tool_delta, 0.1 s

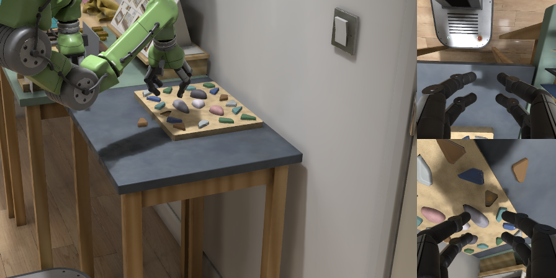R -89 666 1770, 6 93 36, -99 0 16, 45, tips 18 -31 146, 18 31 146, -18 31 147, -18 -30 146. L -361 682 1834, 3 100 1, -40 0 92, 30, tips 18 23 147, 18 -23 146, -18 -23 147, -18 23 146. Base. Camera 757, 1 42 91, 100 -2 0

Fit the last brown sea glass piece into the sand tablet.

R507512529497502491500t500500500i500500500m500500499r500500500 L500500500500500500499t500500499i500500500m500501500r500500500 B500500500
